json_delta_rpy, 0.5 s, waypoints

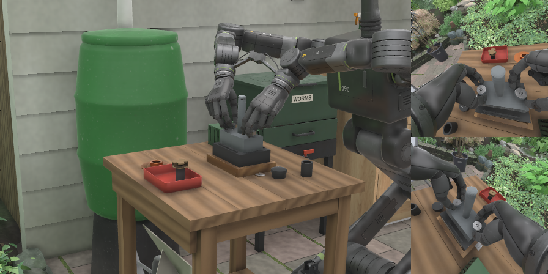R 534 -53 119, -17 29 -94, 88 48 -1, 29, tips 15 25 124, 23 69 125, 7 69 125, -10 41 64, -21 39 58. L 532 46 120, 16 -30 -94, -88 -48 0, 30, tips 15 -24 124, 24 -69 126, 7 -69 125, -10 -41 65, -21 -39 59. Base. Camera 1424 1340 519, -48 -84 -26, -87 50 1

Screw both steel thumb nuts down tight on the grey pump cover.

{"right": {"position": {"x": 0.4, "y": 0.0, "z": -0.7}, "rotation": {"roll": 0.5, "pitch": -0.2, "yaw": 34.3}, "thumb": {"thumb_x": -0.1, "thumb_y": 0.3, "thumb_z": -0.1}, "index": {"index_x": 0.0, "index_y": 0.1, "index_z": 0.0}, "middle": {"middle_x": -0.2, "middle_y": 0.6, "middle_z": 0.0}, "ring": {"ring_x": 0.0, "ring_y": -1.0, "ring_z": 1.6}, "little": {"little_x": 0.0, "little_y": 0.0, "little_z": 1.0}}, "left": {"position": {"x": -1.4, "y": -1.3, "z": -0.8}, "rotation": {"roll": 0.4, "pitch": 0.2, "yaw": 34.2}, "index": {"index_x": 0.0, "index_y": 0.6, "index_z": 0.0}, "middle": {"middle_x": 0.0, "middle_y": -0.1, "middle_z": 0.0}, "ring": {"ring_x": 0.0, "ring_y": 0.0, "ring_z": 0.3}, "little": {"little_x": 0.8, "little_y": -0.1, "little_z": 1.0}}, "base": {"forward": -0.1, "left": 0.0, "turn_left": 0.0}}
